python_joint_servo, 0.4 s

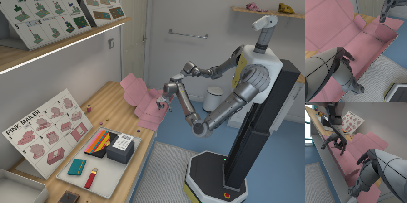R joints 18 41 -37 130 31 -66 31, 530 -129 106, 5 20 -98, 83 53 15, 56, tips 11 2 133, 16 100 135, 7 47 80, -11 44 71. L joints 27 18 -36 108 30 -94 36, 548 61 34, -35 -6 -93, -89 34 31, 62, tips 11 -2 134, 15 -111 133, 7 -47 80, -11 -44 71. Torso joints 819. Base. Camera 378 1204 851, 20 -81 -55, -96 -28 7
right.servo_j([0.309, 0.721, -0.651, 2.268, 0.547, -1.146, 0.540])
right.gripper.move(0.056)
right.move_thumb(0.011, 0.002, 0.133)
right.move_index(0.016, 0.100, 0.135)
right.move_middle(0.007, 0.047, 0.080)
right.move_ring(-0.011, 0.044, 0.071)
left.servo_j([0.466, 0.307, -0.631, 1.883, 0.530, -1.645, 0.630])
left.gripper.move(0.062)
left.move_thumb(0.011, -0.002, 0.134)
left.move_index(0.015, -0.111, 0.133)
left.move_middle(0.007, -0.047, 0.080)
left.move_ring(-0.011, -0.044, 0.071)
torso.move(0.819)
base.move(0.000, 0.000, 0.000)

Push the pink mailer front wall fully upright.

right.servo_j([0.564, 0.563, -0.717, 2.148, 0.701, -1.596, 0.835])
right.gripper.move(0.057)
right.move_thumb(0.010, 0.001, 0.133)
right.move_index(0.016, 0.101, 0.135)
left.servo_j([0.473, 0.299, -0.635, 1.844, 0.567, -1.673, 0.627])
left.gripper.move(0.047)
left.move_thumb(0.011, -0.001, 0.134)
left.move_index(0.018, -0.099, 0.136)
torso.move(0.818)
